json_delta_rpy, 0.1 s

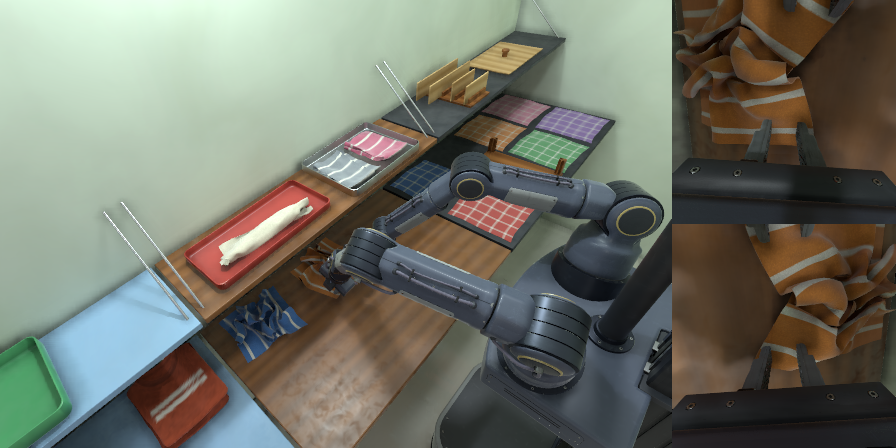R 638 64 23, 40 7 -91, 92 0 40, 30. L 651 194 23, 41 -7 -91, -91 -2 -41, 30. Base. Camera 50 659 1013, 55 -48 -69, -72 -69 -10

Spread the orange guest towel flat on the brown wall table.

{"right": {"position": {"x": -4.1, "y": -7.2, "z": -0.2}, "rotation": {"roll": 0.0, "pitch": 0.5, "yaw": 1.0}, "grip": 0.28}, "left": {"position": {"x": -4.4, "y": -0.2, "z": -0.1}, "rotation": {"roll": 0.1, "pitch": 0.7, "yaw": -0.9}}}
